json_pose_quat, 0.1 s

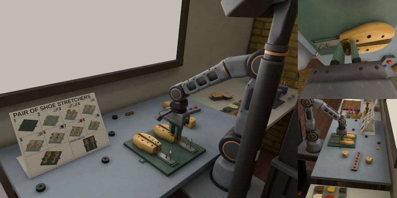R 315 74 64, 0 0 -100, 99 11 0, 20. Base. Camera -316 730 600, 72 -57 -40, -60 -80 5
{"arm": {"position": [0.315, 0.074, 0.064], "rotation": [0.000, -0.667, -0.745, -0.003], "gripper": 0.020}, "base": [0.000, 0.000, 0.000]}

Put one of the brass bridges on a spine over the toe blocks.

{"arm": {"position": [0.315, 0.074, 0.063], "rotation": [0.001, -0.667, -0.745, -0.003], "gripper": 0.030}}
